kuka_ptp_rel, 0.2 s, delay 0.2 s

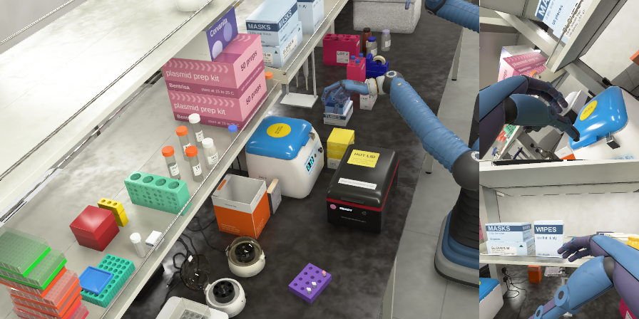R joints 95 35 -42 128 -128 90 -79, 581 -21 1404, 44 69 -58, 89 -25 38, 116, tips 15 -27 139, 23 111 142, 6 111 142, -11 111 137. L joints 116 77 -100 130 20 -78 77, 696 468 1177, 63 34 -70, -67 -21 -71, 41, tips 15 -13 144, 24 -70 142, 6 -70 142, -9 -31 71. Torso joints 315. Camera 176 2025 2231, 42 -67 -61, -89 -42 -14

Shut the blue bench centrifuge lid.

END
